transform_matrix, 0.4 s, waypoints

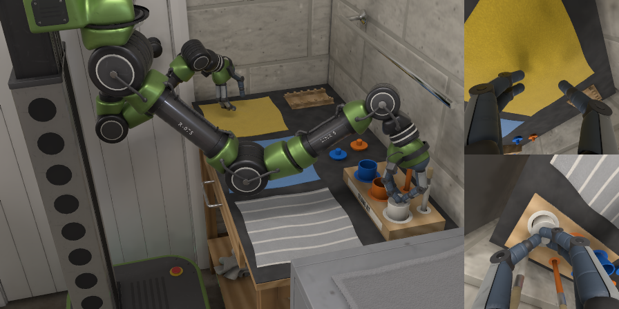R 661 -434 892, 0 0 -100, -64 77 0, 0, tips 0 -8 144, 12 5 145, -12 14 146. L 428 252 851, 34 0 -94, 72 64 26, 54, tips 0 36 146, 12 -35 146, -12 -35 146. Base. Camera 89 -1339 1649, 17 83 -53, 97 -22 -5
right matrix: -0.770 -0.638 -0.002 0.661 -0.638 0.770 0.001 -0.434 0.000 0.002 -1.000 0.892; gripper: 0.000; thumb: 0.000 -0.008 0.144; index: 0.012 0.005 0.145; middle: -0.012 0.014 0.146
left matrix: -0.604 0.720 0.342 0.428 0.766 0.643 0.002 0.252 -0.219 0.264 -0.940 0.851; gripper: 0.054; thumb: 0.000 0.036 0.146; index: 0.012 -0.035 0.146; middle: -0.012 -0.035 0.146
base: 0.000 0.000 0.000

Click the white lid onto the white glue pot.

right matrix: -0.769 -0.639 0.002 0.661 -0.639 0.769 0.000 -0.435 -0.001 -0.001 -1.000 0.898; thumb: 0.000 0.002 0.139; index: 0.012 0.000 0.143; middle: -0.012 0.003 0.142
left matrix: -0.611 0.716 0.339 0.428 0.760 0.650 -0.005 0.251 -0.224 0.255 -0.941 0.851; thumb: 0.000 0.036 0.145
